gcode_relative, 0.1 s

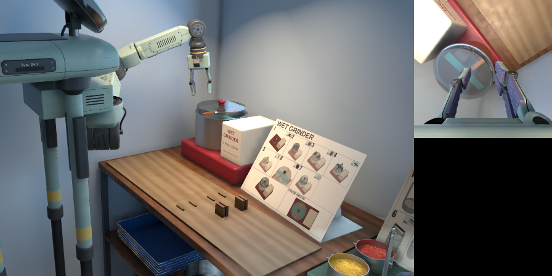R 732 184 1089, 12 -3 -99, -75 65 -11, 50. Base. Camera -265 -1237 1479, 56 76 -33, 82 -58 4

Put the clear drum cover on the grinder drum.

M2
